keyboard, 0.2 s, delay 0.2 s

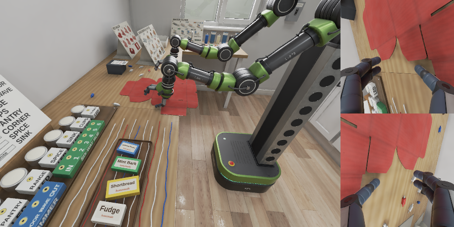R -55 459 1089, -67 71 -21, -68 -70 -22, 72, tips 0 -47 145, 12 43 147, -12 43 147. L -82 459 712, -59 71 38, 60 70 -37, 73, tips 0 47 146, 12 -43 147, -12 -43 147. Base. Camera 506, 2 62 79, 100 -4 0

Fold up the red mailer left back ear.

R> s1 x3 thumb 0 3 -1 L> s1 x2 thumb 0 -1 0
